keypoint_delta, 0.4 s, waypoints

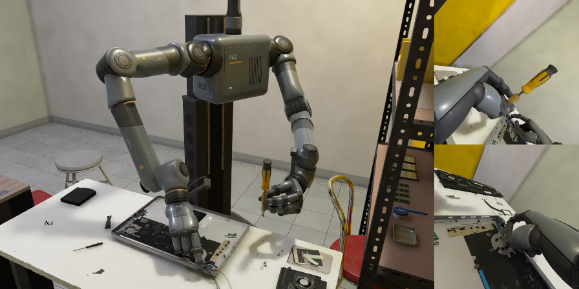R -58 575 662, 13 96 -24, 15 -26 -95, 0, tips 35 77 95, 30 110 120, 6 40 65, -13 37 60. L 133 460 738, -91 1 -42, -42 0 91, 8, tips 17 -33 124, 25 -59 125, 6 -58 124, -14 -43 57. Camera 582, 0 38 92, 100 -1 0

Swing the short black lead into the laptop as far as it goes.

R499507502497500506497501505t500500500i499490504m500500500r500500500 L500501499504500492497500507t501484495i500506498m500510495r500500500
